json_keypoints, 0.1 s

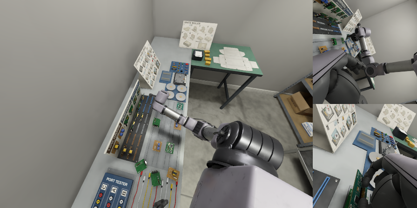R 456 -525 65, 17 0 -99, 18 -98 3, 11, tips 15 27 108, 22 62 109, 5 45 63, -12 43 56, -28 40 51. L 66 53 235, -60 -77 22, -75 64 19, 96, tips 15 12 123, 26 -105 124, 5 -106 125, -16 -106 122, -40 -102 103. Base. Head -57 57. Camera 198 -59 805, 29 -46 -84, -84 -54 0
{"right": {"points": [435.9, -524.4, 183.4, 453.1, -509.7, 64.6, 458.4, -540.0, 65.6], "thumb": [15.0, 27.4, 108.4], "index": [22.2, 61.7, 109.4], "middle": [5.0, 44.7, 63.0], "ring": [-11.8, 43.2, 55.5], "little": [-27.6, 39.7, 51.1]}, "left": {"points": [138.1, 145.2, 208.5, 22.6, 90.2, 245.7, 109.0, 16.0, 223.8], "thumb": [15.1, 12.0, 123.1], "index": [25.9, -105.4, 124.4], "middle": [5.0, -106.2, 125.3], "ring": [-16.1, -106.4, 121.7], "little": [-39.7, -102.0, 103.2]}, "base": [0.0, 0.0, 0.000], "head": [-0.999, 0.999]}

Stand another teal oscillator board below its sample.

{"right": {"points": [445.9, -520.0, 175.6, 501.5, -497.9, 71.1, 505.1, -517.6, 70.8], "thumb": [16.6, 38.3, 104.1], "index": [21.2, 51.8, 104.3], "ring": [-11.6, 43.3, 55.5], "little": [-27.4, 39.8, 51.0]}, "left": {"points": [137.8, 145.2, 208.5, 22.2, 90.2, 245.7, 108.7, 16.0, 223.9], "thumb": [15.0, 11.9, 123.1]}, "base": [-0.1, 0.1, 0.000]}
